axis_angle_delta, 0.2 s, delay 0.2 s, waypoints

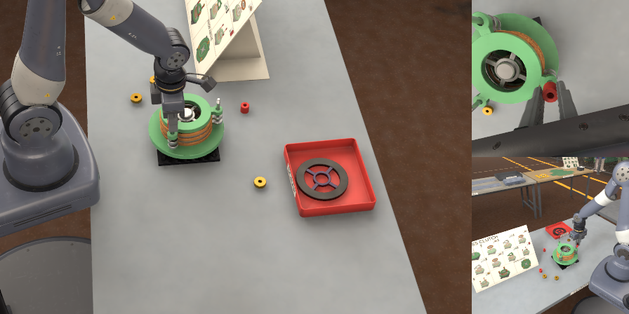R 363 -21 945, 1 -1 -100, -30 -95 1, 21. Base. Camera -95 -1137 2277, 31 56 -77, 90 -44 5

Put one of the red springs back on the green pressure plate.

position: 0.0 0.1 -0.6; rotation: -0.02 0.71 -0.70 0.7; gripper: 0.0
base: 0.1 0.0 0.0
